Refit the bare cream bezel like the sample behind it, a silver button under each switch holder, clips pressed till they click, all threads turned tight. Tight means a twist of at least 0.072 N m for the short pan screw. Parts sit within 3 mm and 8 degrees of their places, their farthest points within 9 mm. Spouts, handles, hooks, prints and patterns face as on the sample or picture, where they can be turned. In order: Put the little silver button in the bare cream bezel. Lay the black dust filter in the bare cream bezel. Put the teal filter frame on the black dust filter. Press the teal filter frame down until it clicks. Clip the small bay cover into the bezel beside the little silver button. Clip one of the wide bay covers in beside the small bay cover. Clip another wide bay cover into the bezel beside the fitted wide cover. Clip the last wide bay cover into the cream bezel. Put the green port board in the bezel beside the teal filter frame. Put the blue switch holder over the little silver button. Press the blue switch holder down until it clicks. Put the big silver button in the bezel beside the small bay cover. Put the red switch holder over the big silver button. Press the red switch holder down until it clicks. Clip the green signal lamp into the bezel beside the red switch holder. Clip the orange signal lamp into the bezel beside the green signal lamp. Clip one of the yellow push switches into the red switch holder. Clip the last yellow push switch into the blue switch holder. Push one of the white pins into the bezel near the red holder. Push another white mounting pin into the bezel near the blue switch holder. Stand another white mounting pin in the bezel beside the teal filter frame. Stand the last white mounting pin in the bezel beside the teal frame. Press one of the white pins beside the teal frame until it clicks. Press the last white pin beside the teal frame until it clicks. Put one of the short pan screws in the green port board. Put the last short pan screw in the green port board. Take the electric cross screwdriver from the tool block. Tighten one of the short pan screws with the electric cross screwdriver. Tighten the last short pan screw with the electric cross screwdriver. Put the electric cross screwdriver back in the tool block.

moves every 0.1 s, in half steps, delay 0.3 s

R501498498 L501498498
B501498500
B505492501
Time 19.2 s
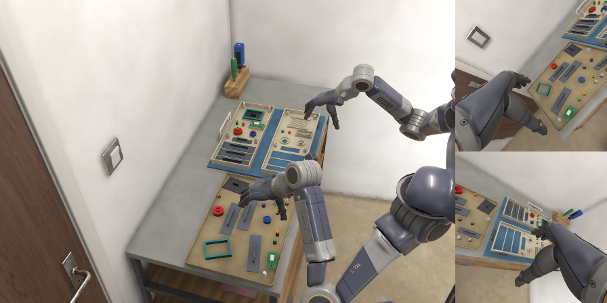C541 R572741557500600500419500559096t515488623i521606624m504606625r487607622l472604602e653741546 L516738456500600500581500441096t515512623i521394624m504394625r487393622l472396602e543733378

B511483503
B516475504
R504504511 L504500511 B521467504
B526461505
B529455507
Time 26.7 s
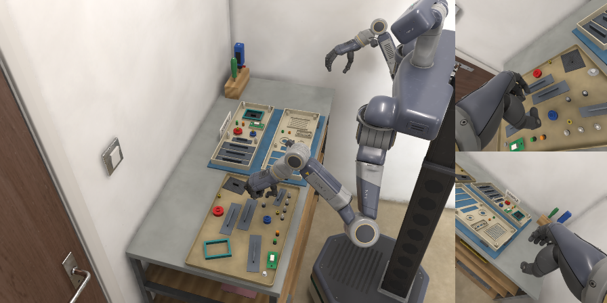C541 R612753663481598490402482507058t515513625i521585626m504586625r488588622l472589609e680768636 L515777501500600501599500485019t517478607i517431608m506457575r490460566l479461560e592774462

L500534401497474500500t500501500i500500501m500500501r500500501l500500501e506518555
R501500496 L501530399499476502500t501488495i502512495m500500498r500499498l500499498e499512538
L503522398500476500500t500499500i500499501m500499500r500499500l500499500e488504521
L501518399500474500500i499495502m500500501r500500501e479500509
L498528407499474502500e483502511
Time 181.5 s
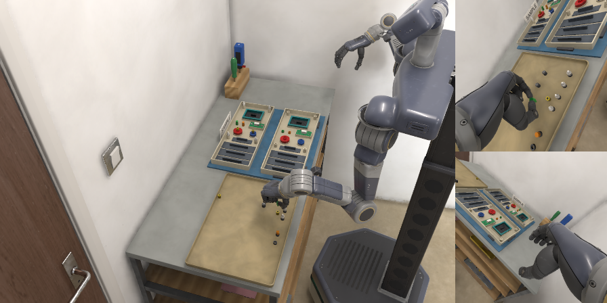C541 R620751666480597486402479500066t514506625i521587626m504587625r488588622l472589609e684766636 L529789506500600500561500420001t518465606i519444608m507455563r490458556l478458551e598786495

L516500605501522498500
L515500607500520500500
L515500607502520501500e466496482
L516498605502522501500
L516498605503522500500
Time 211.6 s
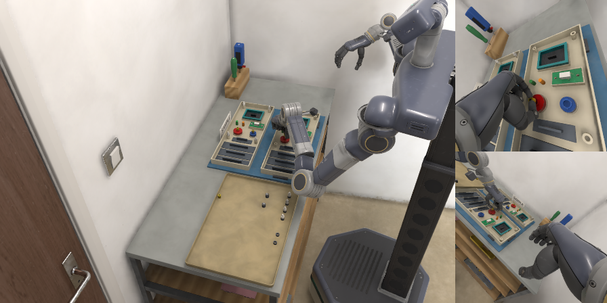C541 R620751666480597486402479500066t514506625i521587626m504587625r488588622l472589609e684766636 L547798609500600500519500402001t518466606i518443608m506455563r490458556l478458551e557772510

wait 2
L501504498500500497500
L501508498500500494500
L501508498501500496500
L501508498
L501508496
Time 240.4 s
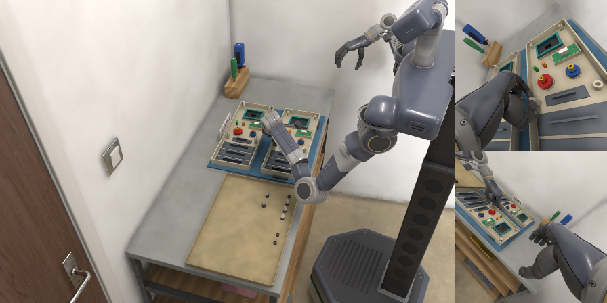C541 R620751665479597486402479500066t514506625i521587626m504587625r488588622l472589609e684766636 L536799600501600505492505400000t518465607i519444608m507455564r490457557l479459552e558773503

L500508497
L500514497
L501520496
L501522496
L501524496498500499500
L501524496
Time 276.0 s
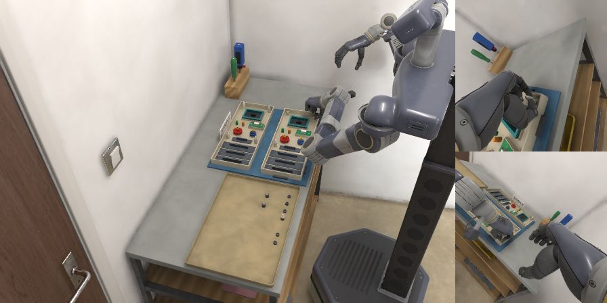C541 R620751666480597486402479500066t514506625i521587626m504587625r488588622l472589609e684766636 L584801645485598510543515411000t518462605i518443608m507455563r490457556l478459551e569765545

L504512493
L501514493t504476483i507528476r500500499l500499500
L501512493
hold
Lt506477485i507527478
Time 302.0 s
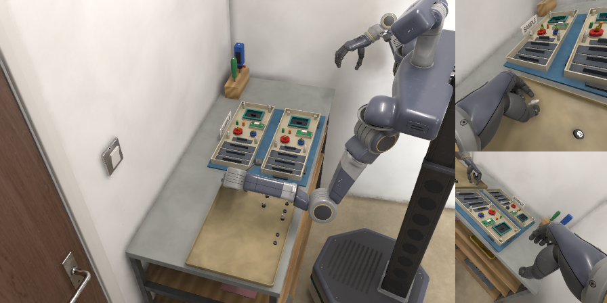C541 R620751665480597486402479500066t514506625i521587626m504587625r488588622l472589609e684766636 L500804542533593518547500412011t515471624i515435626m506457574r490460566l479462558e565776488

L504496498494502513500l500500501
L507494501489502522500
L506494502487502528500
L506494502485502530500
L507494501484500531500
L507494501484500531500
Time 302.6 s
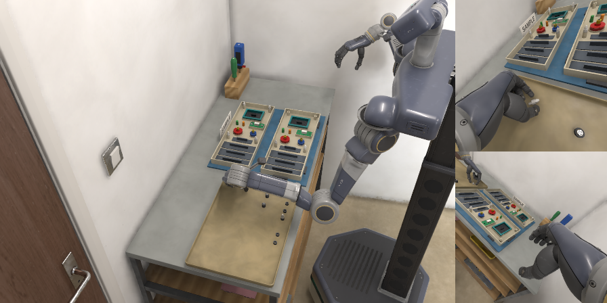C541 R620751665480597486402479500066t514506625i521587626m504587625r488588622l472589609e684766636 L501804542524596513547501411011t515471624i515435626m506457574r490460566l478461560e568777489

L507494501484502531500
L507496501484504531500
L507496501487502531500
L507496501487502531500
L507496501486502532500
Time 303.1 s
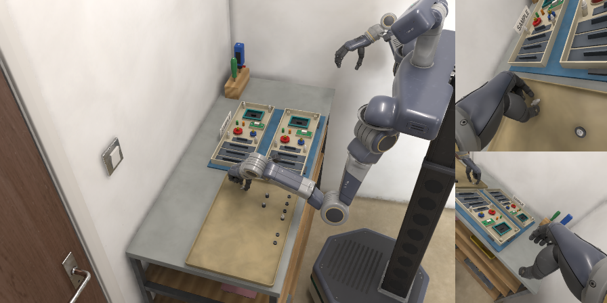C541 R620751665480597486402479500066t514506625i521587626m504587625r488588622l472589609e684766636 L501802542495600499545501411011t515471624i515435626m506457574r490460566l478461560e577782490

L506496502486502532500
L506496500485502530500
L506498500485502530500
L506498500486502532500
L507498501486502532500
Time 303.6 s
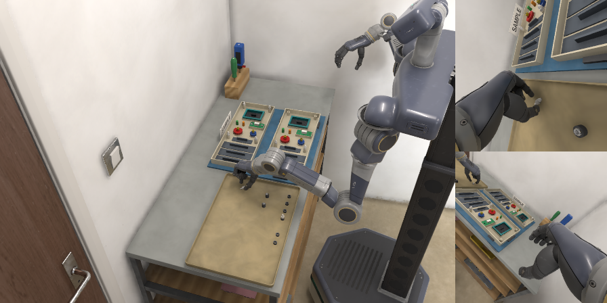C541 R620751665480597486402479500066t514506625i521587626m504587625r488588622l472589609e684766636 L501801542466593487543503410011t515471624i515435626m506457574r490460566l478461560e590785494

L506498500488500529500
L506498500491500523500
L503500500493502518500
L501500498495502512500
L500500497499500504500
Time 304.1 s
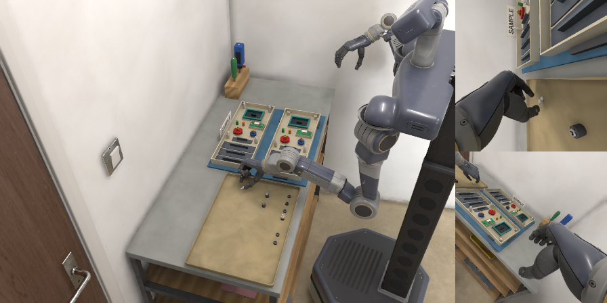C541 R620751665480597486402479500066t514506625i521587626m504587625r488588622l472589609e684766636 L502800542441577476541503409011t515471624i515435626m506457574r490460566l478461560e606787501

hold
hold
L503510497500502500500
L503520497
L503524497500502500500
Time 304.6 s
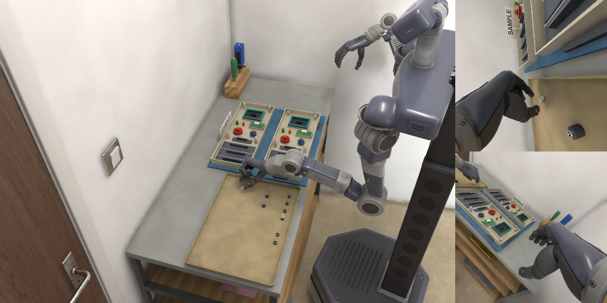C541 R620751666480597486402479500066t514506625i521587626m504587625r488588622l472589609e684766636 L502800542434571474540504408011t515471624i515435626m506457574r490460566l478461560e611786503

L503520497
L503512497
hold
hold
Lt501496500i501506500
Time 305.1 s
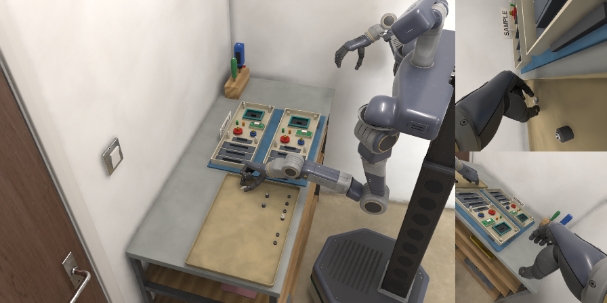C541 R620751666480597486402479500066t514506625i521587626m504587625r488588622l472589609e684766636 L502804542434571475538503408011t515471624i515435626m506457574r490460566l478461560e614786504

Lt501495500i501507500
Li501507500
Lt501495500i501507500
Lt501495500i501507500
Lt501495500i501508499
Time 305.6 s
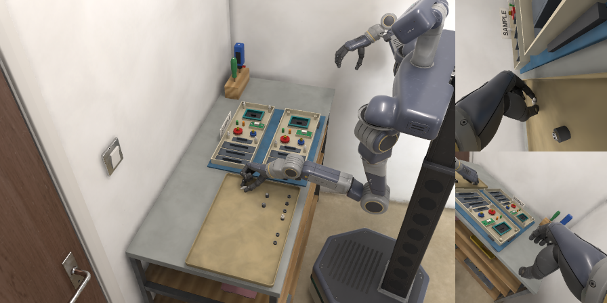C541 R620751666479597486402479500066t514506625i521587626m504587625r488588622l472589609e684766636 L502804542434570475538503408006t514469625i516440626m506456574r490460566l478461560e614786504

Lt501496499i501507498
Lt501491497i501511496m500500498r500500498l501499498
Lt502486495i502514494m500500497r500500497
Lm500500497l501499497
Lm500500497r500500497
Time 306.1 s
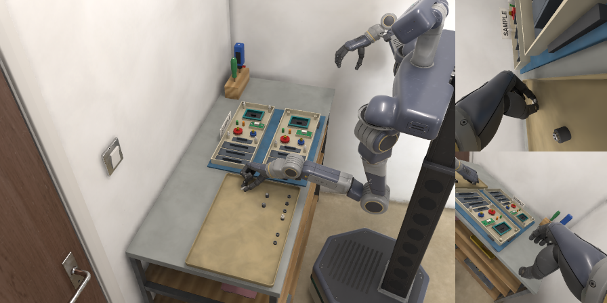C541 R620751666479597486402479500066t514506625i521587626m504587625r488588622l472589609e684766636 L502804542434570475538504408001t514467625i516444627m506456574r490460566l478461560e614786504

L500500497m500500497r500500497l500500498
Lt502489497i502512496m500500497r500500497l500500498
Lt501493498i501508497m500500497r500500497l500500498
Lt501494498i501507498m500500497l500499498
L500498497r499499498l500499498
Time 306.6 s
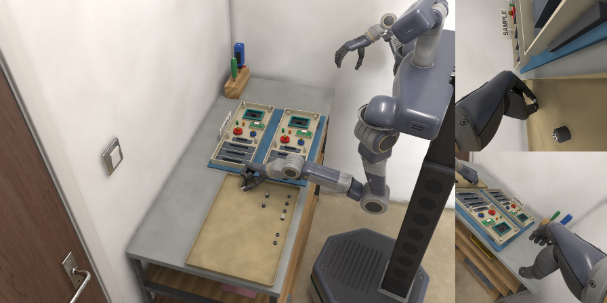C541 R620751666479597486402479500066t514506625i521587626m504587625r488588622l472589609e684766636 L502804542434570475538504408000t514466624i516445626m506456569r490460561l479460556e614786504

L500482497
L500460500501500498500
L509438511505500491500
L519424524507500482500
L536434544511500475500
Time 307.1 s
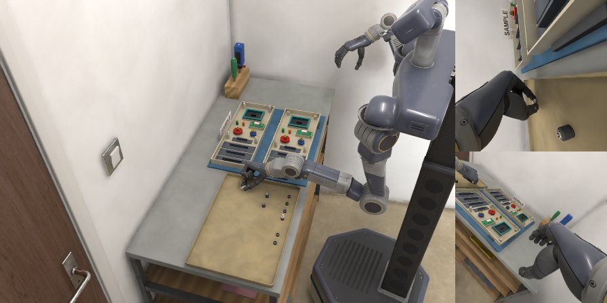C541 R620751666480597486402479500066t514506625i521587626m504587625r488588622l472589609e684766636 L502802542434571475538503408001t514467624i516444626m506456566r490459558l478459553e613786504

L549452563515498470500t501492498i501508497r500499500e408494467
L559472573514498468500t501493498i501506498
L560486574514500468500t501492498i501508498
L562492579514500468500t501493498i501506498m500499499
L562496579514498468500t501492498i501508497
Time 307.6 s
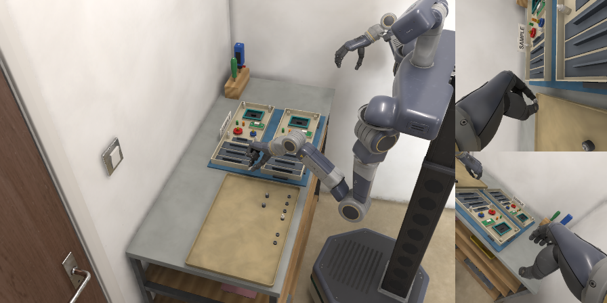C541 R620751665480597486402479500066t514506625i521587626m504587625r488588622l472589609e684766636 L511787554450584482540504408001t514467624i516445626m506456566r490459558l478459553e595786497

L563498577516498466500i501507497
L562498576517500467500t502491497i502508497
L560498577516500469500t501492498i501507498r500499499
L560498577516500469500
L560498577517500467500t501494498i501507498
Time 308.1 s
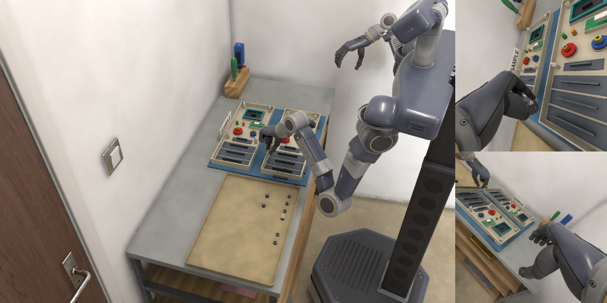C541 R620751666480597486402479500066t514506625i521587626m504587625r488588622l472589609e684766636 L530786576478597493541503409002t514467624i516445626m506455565r490458558l478459553e578783499

L560498574517498467500t501493498m500501501r500500501e478488529
L560498574516498469500
L562500576516500469500t501492498i501509497r500501500
L560502577517500467500t501490497i501510496m500499499r500500499l500499499
L559500576519498469500t502489497i502511496m500499498r500499498
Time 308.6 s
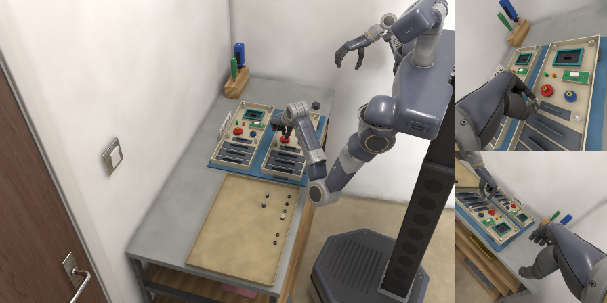C541 R620751666480597486402479500066t514506625i521587626m504587625r488588622l472589609e684766636 L547786598508599507543503410001t515466624i516444626m506456565r490457558l478459553e570780507

L562500576517498470500t502487496i502512495m500499498
L562502576517500470500t502486495i502513495m500500498l500500499
L562504576519500469500t502486496r500500499
L560506574519498469500
L559512573517498470500t502487496
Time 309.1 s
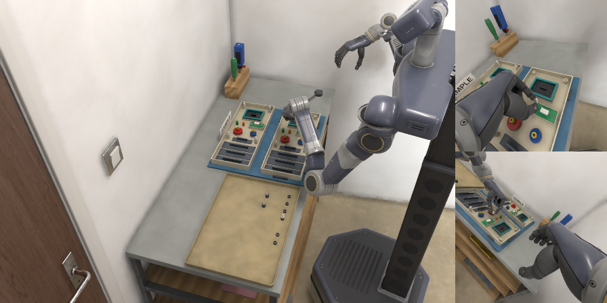C541 R620751666480597486402479500066t514506625i521587626m504587625r488588622l472589609e684766636 L566786620536591521544503410001t515466624i516445626m506455564r490457557l478458552e569778516

L554520569516498472500
L541530550511498481500
L525534529508498491500
L509522511505500497500
Lt502488496i502511496
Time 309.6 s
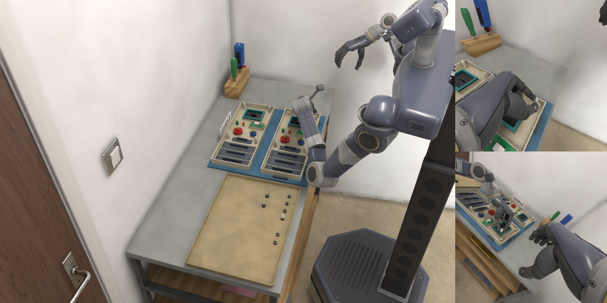C541 R620751666480597486402479500066t514506625i521587626m504587625r488588622l472589609e684766636 L582789641560573533546503411001t515466624i516445626m506455563r490457556l478458551e571777525

Lt501492498i501507498
Lt501494498i501506498m500500501r500500501l501500501
Li501506498m500500502
Lr500501502l501501502
Lm500501502
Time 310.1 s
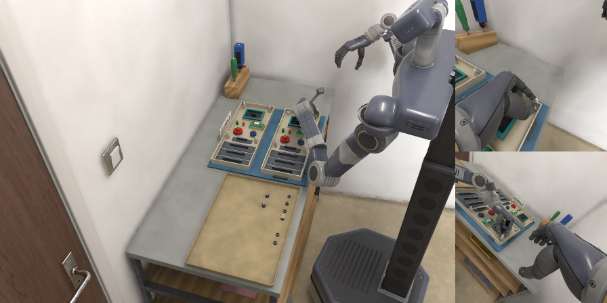C541 R620751665480597486402479500066t514506625i521587626m504587625r488588622l472589609e684766636 L584793644562571535546504411001t515466624i516444626m506455563r490457556l478458551e573777526

L503498497
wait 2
L500498497
hold
L498504496
L495514496
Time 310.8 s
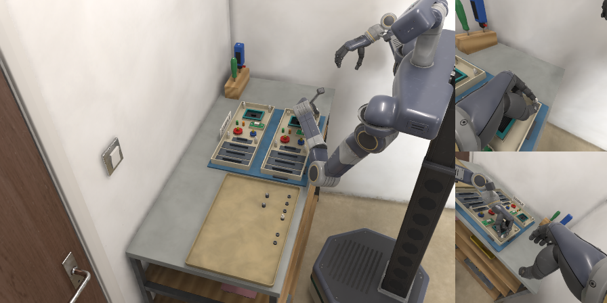C541 R620751666480597486402479500066t514506625i521587626m504587625r488588622l472589609e684766636 L585793643561571535546504411001t515466624i516444626m506456566r490458558l479459553e573777526

L495518496
L498514499
L501508498e493498499
L503506497
L500504497
L500504497
